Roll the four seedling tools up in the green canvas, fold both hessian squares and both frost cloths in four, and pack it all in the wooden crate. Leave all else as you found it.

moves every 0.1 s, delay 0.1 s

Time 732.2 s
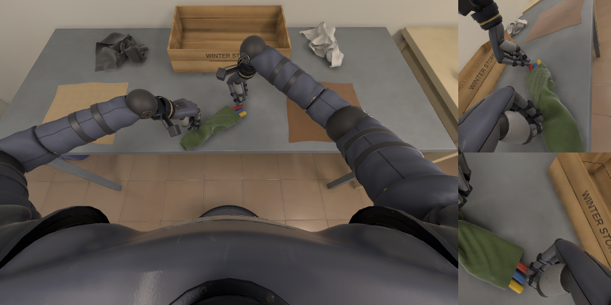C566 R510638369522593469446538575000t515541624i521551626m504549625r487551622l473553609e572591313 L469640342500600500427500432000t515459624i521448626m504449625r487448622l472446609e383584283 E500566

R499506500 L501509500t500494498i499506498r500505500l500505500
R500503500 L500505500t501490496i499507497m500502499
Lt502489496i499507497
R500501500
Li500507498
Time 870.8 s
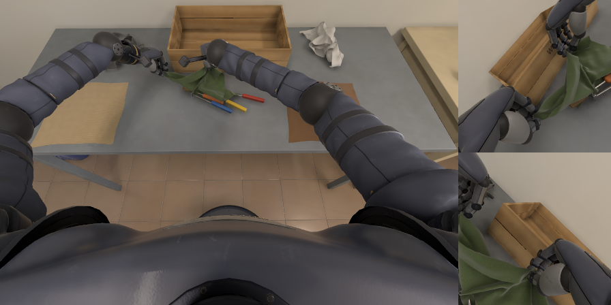C566 R481627406494597524474475593000t516546622i522557626m504555624r488551621l472553610e553579320 L435628398504600507453508412000t516451620i521442626m504450623r488448622l472447610e391572301 E500566

R505491505503503501500 L506488511500502500500
R505492505503503501500 L506489509500502500500
R505493504503503501500 L504491508
R504495502502502501500 L503493507501501500500
R503497502501502500500 L502494505
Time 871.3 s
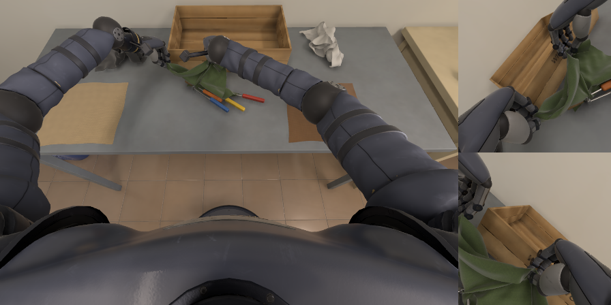C566 R483623408493595530480470593000t516546622i522557626m504555624r488551621l472553610e554579320 L438623403505600507451509413000t516451620i521442626m504450623r488448622l472447610e395570305 E500566

L501497503500501500500
R500499500
hold
hold
hold
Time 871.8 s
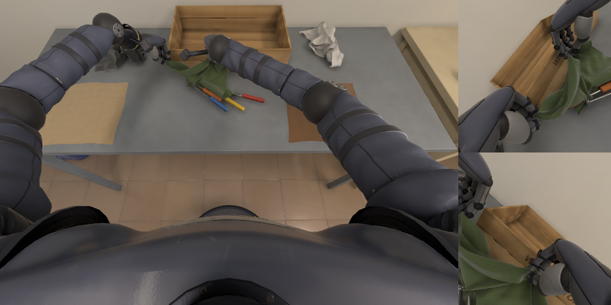C566 R484622409494595530481469593000t516546622i522557626m504555624r488551621l472553610e555579320 L438622404505600507450509414000t516451620i521442626m504450623r488448622l472447610e396570306 E500566

hold
R500509497 L497506500500502500500
R500517494i498487495 L494512500500505500500
R500518494t500509496i498490496m501498499r500501500l500501500 L494512500500507500500
R500513495t499497500i499497498m500502500r500506500l500506500 L495508500500507500500
R500508495t499487502i499503499m500507501r500509500l500509500 L498504500500506500500
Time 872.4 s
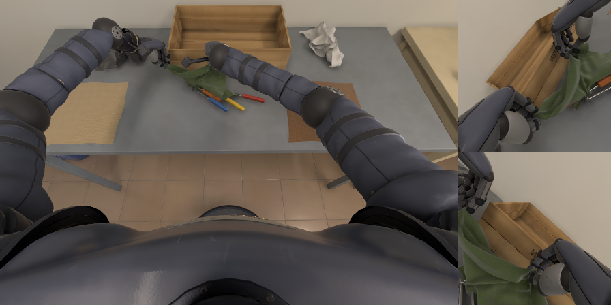C566 R484628406494595530481469593000t516546622i521558626m504555624r488552621l472554610e555583318 L436627404505600507443509418000t516451620i521442626m504450623r488448622l472447610e398572306 E500566

R500502497t499487503m500505502l501506500 L500501499500505500500
R500499498t500483502i500510501m500509501r500510500l500510500 L500500499500504500500
R500498497t500493501i500505501m500504501r500505500l500505500 L500501500500504500500
R503491494498503500500t500492500i500508501m500508500r500509500l500508500e506496502 L500502499501507499500
R508483492496508500500t500498500i500502500m500503500r500503500l500503500e507492504 L500503498503510498500
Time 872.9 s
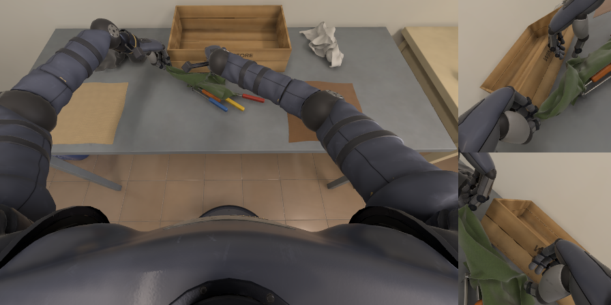C566 R484629405494595530481469593021t515528625i521565625m504564625r488565621l472566610e556584318 L436628404506600507436509423000t516451620i521442626m504450623r488448622l472447610e399573307 E500566

R510478489495512499500t500494500i500506500m500506500r500506500l500507500 L499504497504510497500
R510478486493514499500t500498500i500502500m500502500r500502500l500503500 L499505496504510496500
R507486484493515500500t500496500i500504500m500503500r500503500l500504500 L499505497503510496500
R504494482493515500500r500502500 L499505498502508497500
R503500480493515500500m500502500 L499504498502507497500
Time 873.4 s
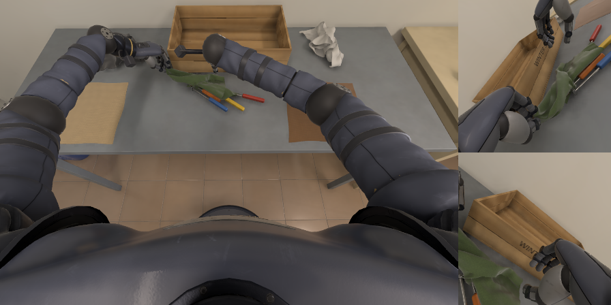C566 R489620397500598520505480598033t515523625i521571626m504571626r488571621l472574610e556581320 L436630403514598511423518439000t516451620i521442625m504450623r488448622l472447610e402577308 E500566

R503502479493516501500 L500503498502506497500
R502504478494516501500 L500503498501506498500
R503507477495516501500 L500503498501505498500
R503510476495516501500e493506496 L500502499501504498500
R503511476494515502500e494506496 L499502499501504498500
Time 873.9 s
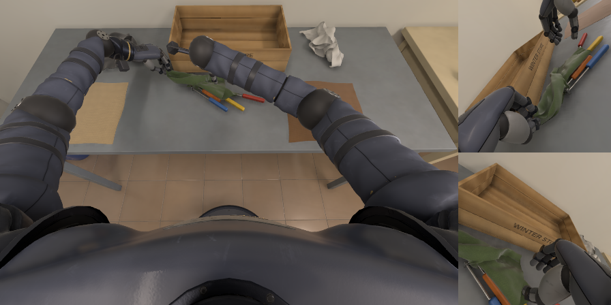C566 R490621386502600510532490594035t515522625i521572626m504572626r488573621l472574610e552583318 L436632402520597512418523448000t516451620i521442625m504450623r488448622l472447610e405578309 E500566

R503513478495514502500e495505497 L500501499501503499500
R503514480496513501500e497502499 Lt502487494
R502512484497510501500e498503499 L500500499500501500500
R501509489498507501500 Lr500501500
R501506494
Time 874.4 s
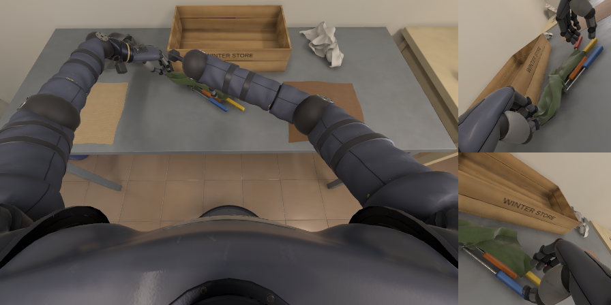C566 R492628374500600501555499584035t515522625i521572626m504572626r488573621l472574610e551586317 L436633402522597512416525452000t516451620i521442625m504449623r488448622l472447610e407578310 E500566

R500502498499501500500
hold
R500499500
R500500500500501500500t500501500i500499500m500499500r500499500l500499500
R501505498500503500500e499498501
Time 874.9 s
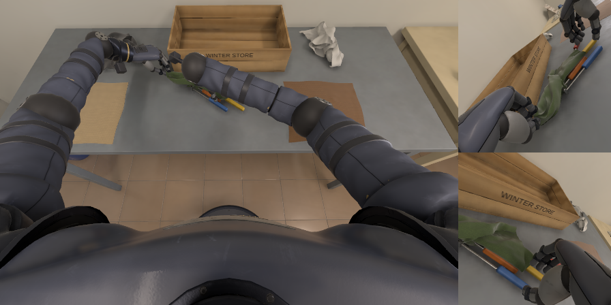C566 R492630372500600500558500582035t515522625i521572626m504572626r488573621l472574610e550587316 L436632402522597512416525452000t516451620i521442626m504449623r488449622l472447610e407578310 E500566

R501512496500505500500t500502500r500497500l500498500e499496502
R501517495500507500500t501507499i500496499m500498499r500498500e497497501
R500519495500508500500t500502500i500499500m500499500e495497501 L500500500
R500518497500505500500i500499500m500499500e497497501
R501516499m500499500e499496502
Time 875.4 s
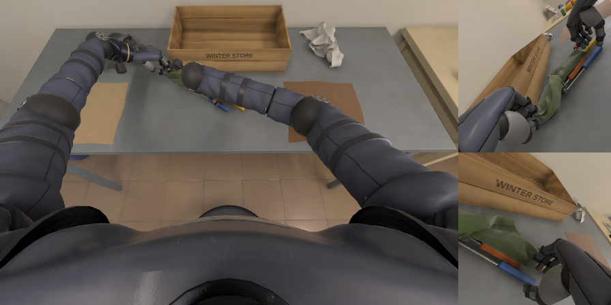C566 R492638370500600500567500575029t515526624i521570625m504570625r488570621l472572610e548585317 L436633402522597512416525452000t516451620i521442626m504449623r488449622l472447610e407578310 E500566

R501513500t500499500e499497502
R501510500e499498501
R500507500e499498501
R500504500e499497502
Re500498501
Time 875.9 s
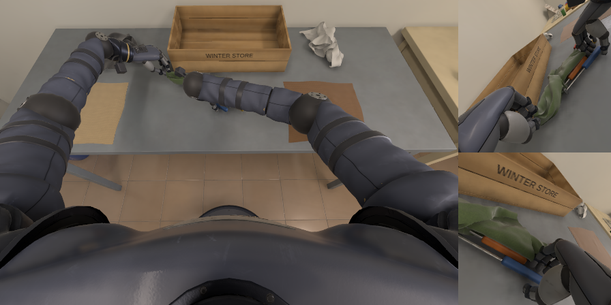C566 R492643370500600500567500574029t515524625i521570625m504569625r488570621l472572610e548584317 L436633402522597512416525452000t516451620i521442626m504449623r488449622l472447610e407578310 E500566

hold
R500500500
Rt500504499i500498500r500494500l500494500
Rt501516496i500492498m500496499
Rt500506499i500497499m500499500
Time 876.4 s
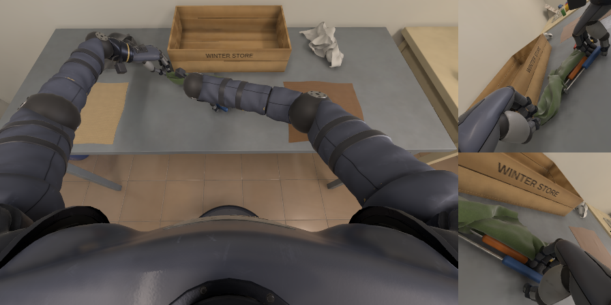C566 R492644370500600500567500574026t515527624i521568625m504569625r488567621l472569610e548584318 L436633402522597512416525452000t516451620i521442626m504449623r488449622l472447610e407578310 E500566

Rt501515496i500492498m500495499r500498500l501497499
Rt499493502i500501501m500499501
Rt501509497i500496499m500497499r500498499
Rt503525489i499486495m500493497r500496499l500498500
Rt504533483i499482493m501490496r500495499
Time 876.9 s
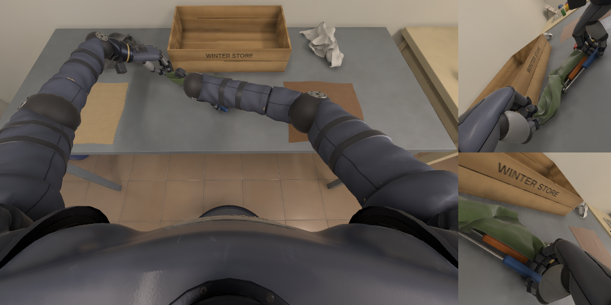C566 R492644370500600500567500574012t516536622i521562624m504564624r488564621l473565609e548584318 L436633402522597512416525452000t516451620i521442626m504449623r488449622l472447610e407578310 E500566

Rt504532483i499481493m501491497
Rt504532483m501491497r501495498l500499500
Rt504532482i500479492m500490496r501495498l500498500
Rt504532482m500489496
Rt504533481i500477491m500488496l500498500
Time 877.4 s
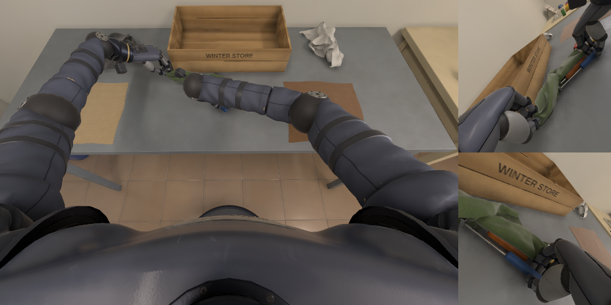C566 R492644370500600500567500574008t517540622i520563625m504563624r488563621l473561609e548584318 L436633402522597512416525452000t516451620i521442626m504449623r488449622l472447610e407578310 E500566

hold
hold
hold
hold
hold
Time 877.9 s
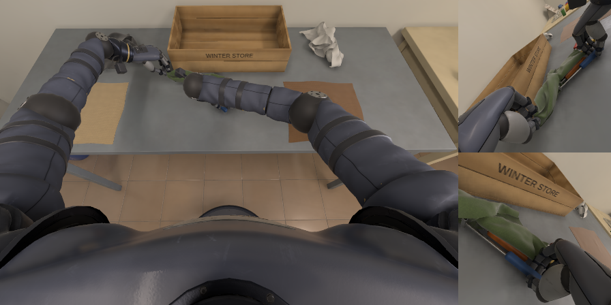C566 R492644370500600500567500574008t517540622i520563625m504563625r488562621l473560609e548584318 L436633402522597512416525452000t516451620i521442626m504449623r488449622l472447610e407578310 E500566

hold
hold
hold
hold
R502500498500499500500 L502500500
R504500496500497500500 L505501499
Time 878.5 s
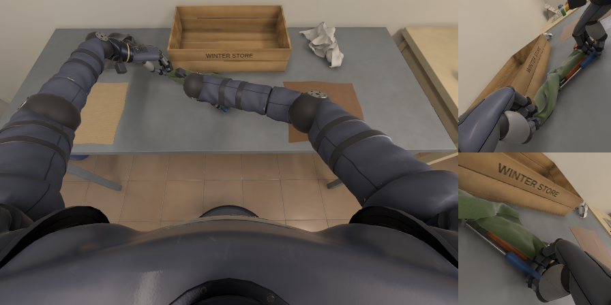C566 R492644370500600500567500575008t517540622i520563625m504563625r488562621l473560609e549584318 L436633402522597512416525452000t516451620i521442626m504449623r488449622l472447610e407578310 E500566

R506500494500495500500 L508502498500501500500
R506499492500493500500 L509502498
R506499492500493500500 L510502498500501500500
R506499492500493500500i500475490r500497499l500499500 L509502498
R505499492500492500500 L509502498500501500500
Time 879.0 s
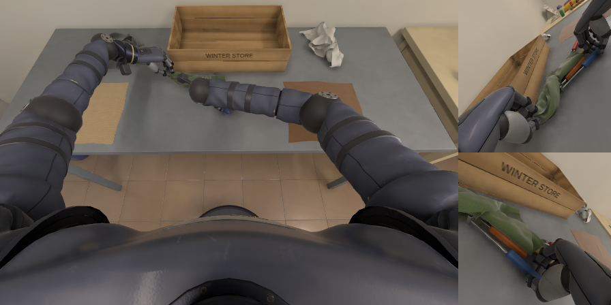C566 R495644367500600501558500582008t518540622i520564625m504562625r488561621l473560609e557585318 L440634401522597512415525453000t516451620i521442626m504449623r488449622l472447610e407580309 E500566

R505500492500492500500 L509502497
R505500491499493500500 L509502497500501500500
R504499491499493500500 L507502497e497500499
R503500492500493500500e512497501 L507501497500501499500
R502500492500493500500 L507501497
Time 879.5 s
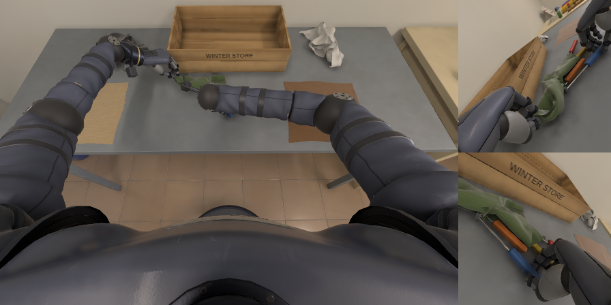C566 R498643363500600500547500589007t519541621i518565625m504562625r488560620l473559609e563585317 L444635400522597512415525454000t516451620i521442626m504449623r488449622l472447610e407580309 E500566

R502499492500493500500t501532482i502473489m501489495r500499500 L508501496500501500500
R502499492500492500500 L507501496
R502500492499492500500 L506500497501501500500
R502500492499493500500t499531482r500498500 L507500497
R502500493500493500500 L507501496500501500500
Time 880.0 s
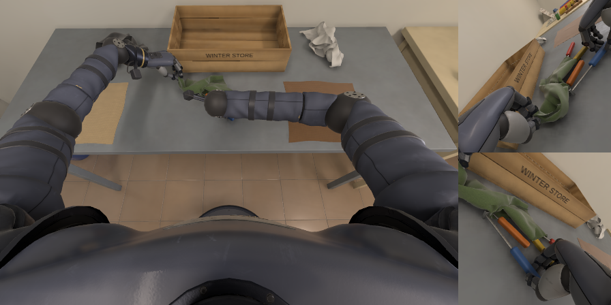C566 R499643358500600500533500594006t519542621i516565625m504561625r488559620l473559609e569584317 L448635398523597512414526456000t516451620i521442626m504449623r488449622l472447610e406581308 E500566

R501500493500493500500 L506501495
R501500492500493500500i504472488r500497499 L506501495500501500500
R502500492500492500500 L506501495
R502500493500492500500 L505500495500501500500
R501500493500493500500 L505500496
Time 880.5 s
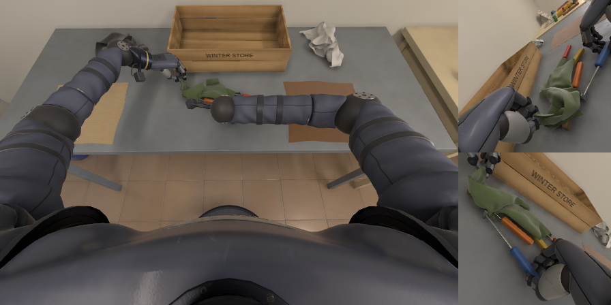C566 R500643354500600500518500598006t519541622i518565625m504561625r488557620l473559609e576583316 L452636395523597511413526457000t516451620i521442625m504449623r488449622l472447610e405583306 E500566

R501500492500493500500t497531482 L506501495500501500500
R501499492500492500500e508495500 L506501494
R501499494500493500500e508494501 L504500495500501500500
R501500494500494500500 L504500496
R501500495500495500500 L503500496
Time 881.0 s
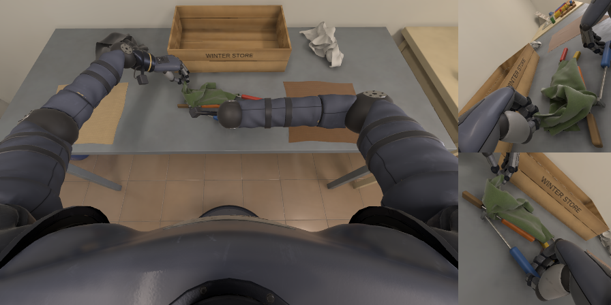C566 R500643350500600500505500600007t519541622i518565625m504561625r488557620l473559609e580581316 L455636393523597511413526459000t516451620i521442625m504449623r488449622l472447610e403584305 E500566

R501500497500496500500 L502499497500501500500
R500500499
Rt496531482
L500500500
hold
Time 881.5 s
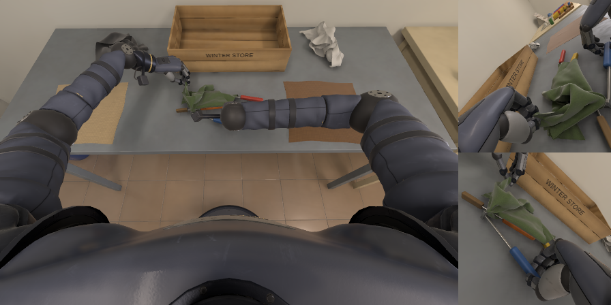C566 R501643349500600500500500600007t519541622i518565625m504561625r488557620l473559609e581581316 L456636392523597511412526460000t516451620i521442625m504449623r488449622l472447610e403584304 E500566

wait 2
R500500500500501500500t498524488i502476491m501492497r500498500 L500500499500501500500t502483491i499517493m500503499
R500501500500503500500t498509497i501492498m500497499r500499500 L500500498500502500500t504475484i498522490m500505497
R500501500500505500500t500499500i499501500m500501500r500501500l500501500 L500500497500503500500t504473483i498523489l500501500
R499499500501506500500t500499500i499502500m500502500r500502499l500503500 L500500497500504500500i496523490m501504498
R493495501504507500500t500498499i499504500m500503500r500503500l500504500 L500500498500505499500t504477485
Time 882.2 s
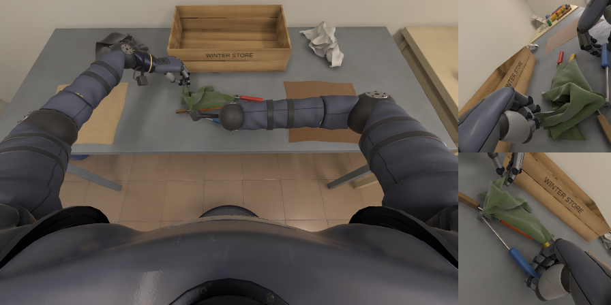C566 R501644349500600500505500600010t519539623i518566626m504562625r487558621l473560609e579582316 L456636391524597510411526462000t516447619i525444625m504452621r488449622l472447610e403584304 E500566

R486490503507509499500t500497500i500504500m500504500r500504500l500505500 L500500500499505499500m501504499
R480488505510509498500t498491501i501504500m500504500r500507501l500507500 L500501500500504500500i498523489r500501500
R476489506511508498500t497491502i503500500m500502500e465501505 L500501500500504500500
R474493506510506498500i503496500e465500504 L499501500500503500500l500501500
R474497507509504498500t498497501i502495500m500498500r500500501l500500501e466501502 L500500501500503500500m500504498
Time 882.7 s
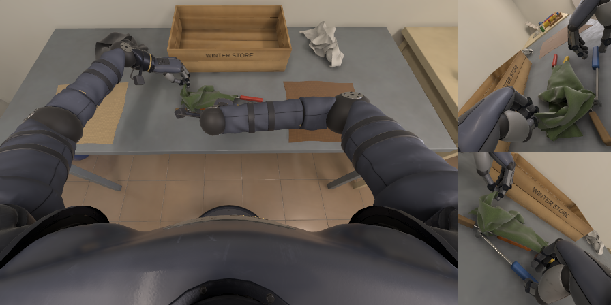C566 R491638352503599516521483596024t517530624i520570626m504567625r487566621l473569609e563584318 L456637390525596508408526471000t515446619i523443625m505452622r488450622l472448610e407583307 E500566

R474501508507503498500t499504499i501497499l500499500 L501501500500503501500
R474501508506502498500t499501500i500497499m500498500r500498500l500498500 L500501500500502501500
R476501507506502499500t500506499i500496499e471506494 L500501500500502500500
R479500507505501499500t501514496i500492498m500497498e476510491 L500501500
R485502505t502522492i500488497m500494498e484511491 L500501500500501500500
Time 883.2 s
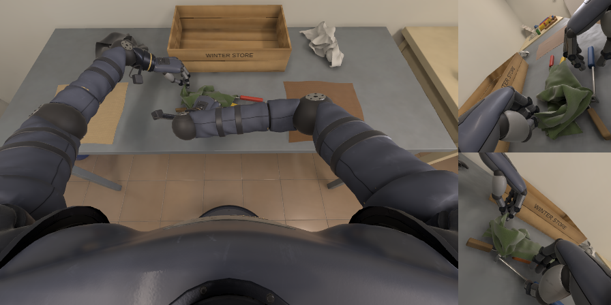C566 R477638357508596528525471592016t515533623i521563625m504565625r487565622l472567609e546587315 L456637390525597507407526475000t515446618i523443625m504452622r488450622l472448610e409583308 E500566

R491504503501500500500t499493502i500503501m500500501e490509493
R495507502e494509494
R498509501e497510493
R499509500t500495501e498509493
R499506501e499507495
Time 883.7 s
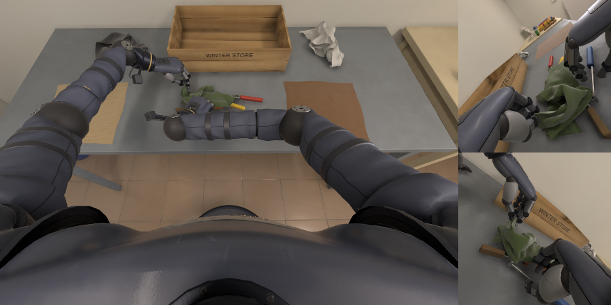C566 R473641358508595529525469592018t515531624i521564625m504564625r487565622l472567609e543591312 L456637390525597506407526475000t515446618i523443625m504452622r488450622l472448610e409583309 E500566

R500503500
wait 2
Rt500499500
hold
Rt500503500i500499500m500499500r500498500l500497500
Rt501514496i500493498m500495498
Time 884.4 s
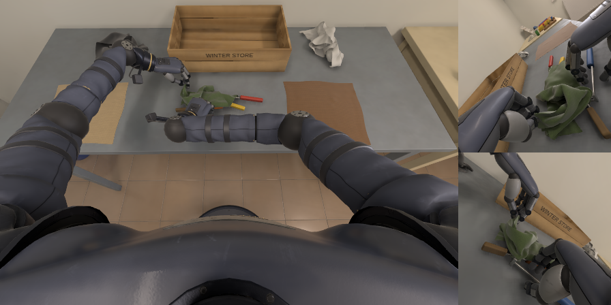C566 R473643358508595530525469592018t515530624i521564625m504564626r487564622l472566609e543593311 L455637391525597506407526475000t515446618i523443625m504452622r488450622l472448610e409583309 E500566

R500501501t503527490i499487496m500492497r500498500l500498500
Rt504531485i499484494m501490496
Rt502514494i500491497m501495499r500495500l500496500
Rt501505498i500494498m500498500r500495500l500495500
Rm500499500 L500500500
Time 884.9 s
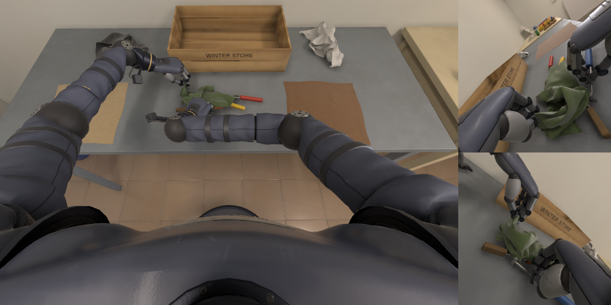C566 R473643359508595530525469592000t516550618i521557623m505556623r487560622l472562609e542593311 L455637391525597507407526475000t515446618i523443625m504452622r488450622l472448610e409583309 E500566

R500502500500500500500t501505498
Rt501506497i500493497
Rt502509496i500490497m500497499r500498500l500498500
R501503500t502510496i499489497m500496499
Rt502511495r500498500
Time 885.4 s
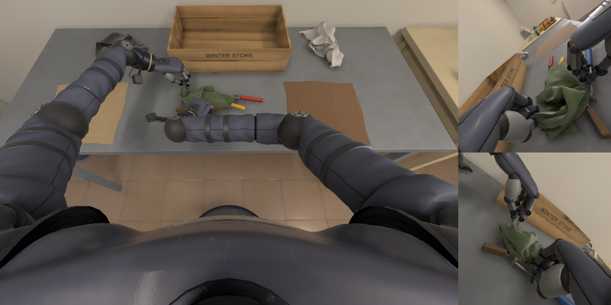C566 R473643359508595530525469592000t516550619i521557624m504556623r487556622l472558609e542593311 L455637390525597507407526475000t515446618i523443625m504452622r488450622l472448610e409583309 E500566

Rt502512494i499489495
R501504500t502513493i500488495m500495498
Rt503514493
Rt503514492i499487495
Rt503515492
Rt503515491i499486494
Rt504516491m501494498
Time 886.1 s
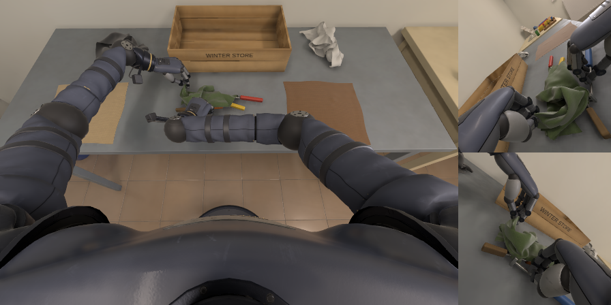C566 R473643359508595531525468592000t515551618i521557624m504556623r487555622l472557609e542593311 L455637391525597507407526475000t515446618i523443625m504452622r488450622l472448610e409583309 E500566

Rt504517490i500485493m501494497
R501503500t503513493i499487495m500495498
R500502500498500500500t503511494i499488495
R500500501497500501500t502505498i499492497m500499500r500502500l500501500
R501499501496500501500t500491504i500499500m500504502r500505500l500505500
R501498501496500501500t500480506i500506501m500509503r500508500l500508500
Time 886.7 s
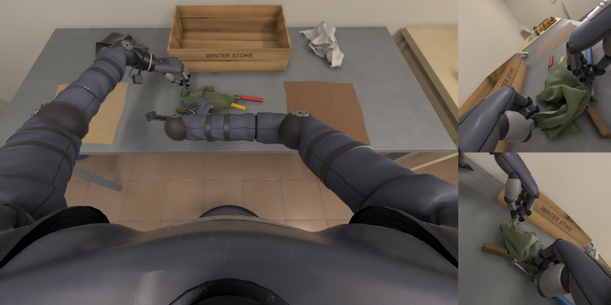C566 R473642359507596527525472593000t516550619i521558625m504555623r487557622l472559609e543593311 L455637390525597506407526475000t515446618i523443625m504452622r488450622l472448610e409583309 E500566

R500498501495500502500i500504501m500507502r500506500l500506500
R500500500494500502500t499479505i500506501m500506501r500505500l500505500
R501503501494500502500t499485503i500503500
R501502502493500502500t500495501m500502500r500502500
R501501501491500502500i500501500
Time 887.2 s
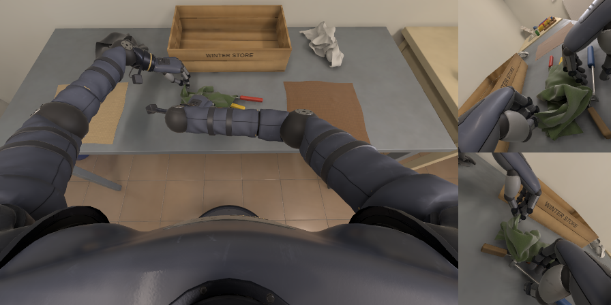C566 R473642359504598518526482595022t515527625i521564625m504564626r487565622l472567609e544592312 L455637390525597506407526475000t515446618i523443625m504452622r488450622l472448610e409583308 E500566

R500502501491500502500t500502499
R500503501491500503500m500501500l500501500e501494504
R500503501493500502500
R501502501495500501500
R500501500497500501500
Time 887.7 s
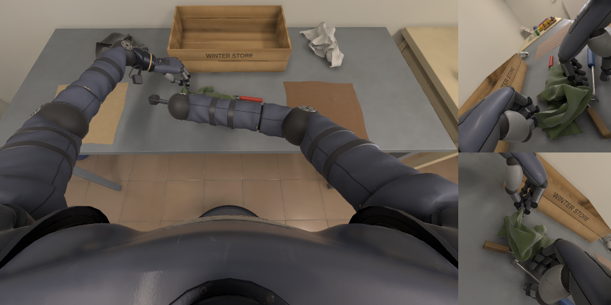C566 R473644359501600502526498596021t515529624i521565626m504565625r487565622l472568609e545591313 L455638390525597506407526475000t515446618i523443625m504452622r488450622l472448610e409583309 E500566

hold
hold
Rt500503500i500497500m500497500r500497500l500497500
Rt501506499i500496499m500498499r500494500l500493500
Rt500502501i500498500m500498500r500498500l500498500
Rt500506498i500496499m500498499r500495500l501495500
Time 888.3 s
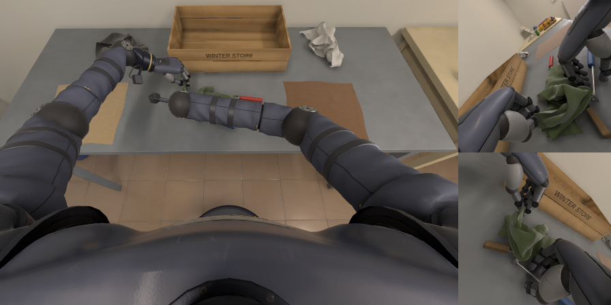C566 R473644359500600500526500596015t515532624i521562625m504563625r487561622l472563609e545591313 L455638390525597506407526475000t515446618i523443625m504452622r488450622l472448610e409583309 E500566

Rt501514495i499491497m500495498r500496500
Rt500501500i500499500m500500501l500496500
Rt501506499i500498500m500499500
Rt502516494i500492497m500496499
Rt503524489i499487495m500492497r500499500l500499500
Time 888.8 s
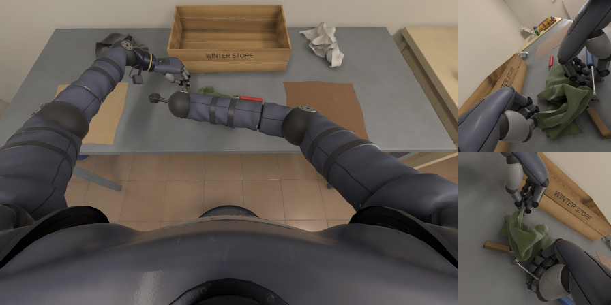C566 R473644359500600500526500596001t516542622i521558624m504559624r487557622l472559609e545591313 L455638390525597506407526475000t515446618i523443625m504452622r488450622l472448610e409583309 E500566

Rt502521490i499486495r501496498l500498500
hold
Rt502520491m501494498l500498500
Ri499484494
Rt502521490m500494498r500498499l500498500
hold
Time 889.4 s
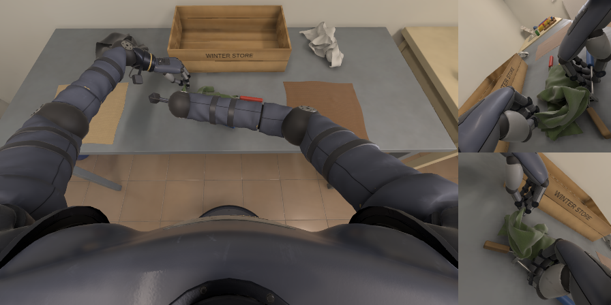C566 R473644359500600500526500597000t516544621i520558625m504557624r488556621l472556609e545591313 L455638390525597506407526475000t515446618i523443625m504452622r488450622l472448610e409583309 E500566

Rt502522489i500483493m500493497
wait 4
R501501500
hold
hold
R501501497500499500500
R501501494500498500500
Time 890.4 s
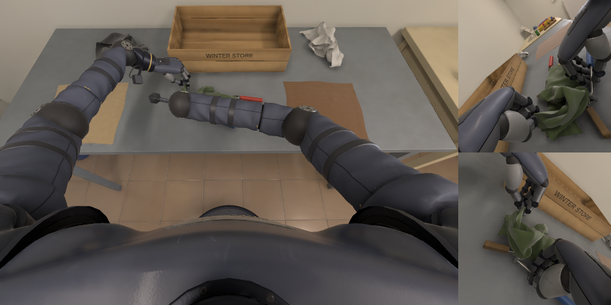C566 R473644359500600501526499597000t516544622i520558625m504557624r488556621l472555609e545591313 L455638390525597507407526475000t515446618i523443625m504452622r488450622l472448610e409583309 E500566

R501501491499497500500
R501500489499496500500
R502500489500496500500
R502500489500496500500
R501500489500496500500
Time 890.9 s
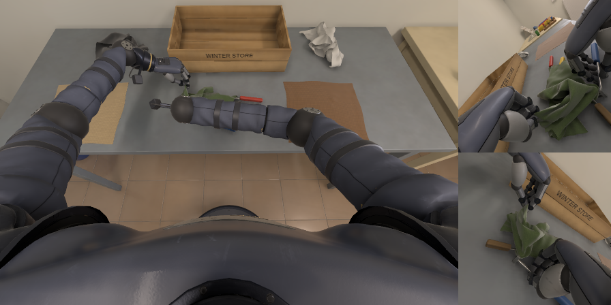C566 R474644354500600500520500598000t516544621i520559625m504557624r488556621l472555609e548592313 L455638390525597506407526475000t515446618i523443625m504452622r488450622l472448610e409583309 E500566

R501500491500497500500e505499501
R500500493500498500500
R500500495500498500500
hold
Rt501520490i500480492m501493497l500499500
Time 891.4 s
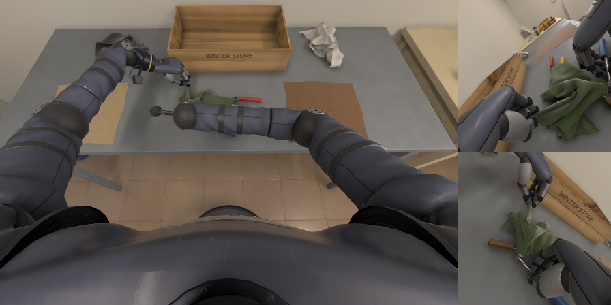C566 R474644350500600501515499599000t517545621i519560626m504557624r488555620l472555609e551592313 L455638390525597506407526475000t515446618i523443625m504452622r488450622l472448610e409583309 E500566

R500500499
hold
hold
R498500495 L499500505
R495500490 L498500510
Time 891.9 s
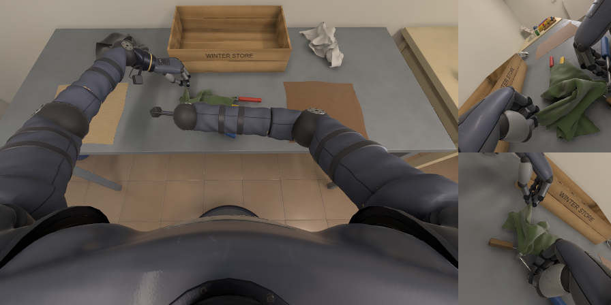C566 R474644350500600501515499599000t517546621i518560626m504557625r488554620l472554609e551593313 L455638390525597506407526475000t515446618i523443625m504452622r488450622l472448610e409583309 E500566

R494500488 L498499512
R495500490 L498499511
R497500493t498518491i502478491
R499500497 L499499502
hold
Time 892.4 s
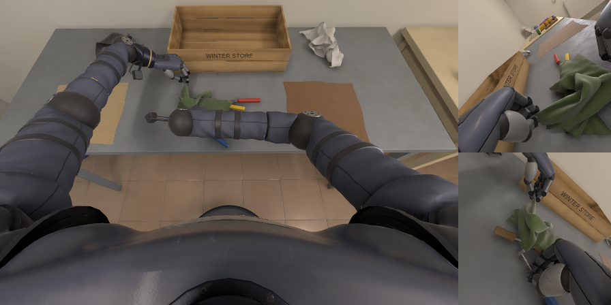C566 R472644345500600501515499599000t520547621i519561626m504556624r488554620l472554609e549594311 L454638395525597506407526475000t515446618i523443625m504452622r488450622l472448610e416580314 E500566

hold
Rt495517492
hold
hold
hold
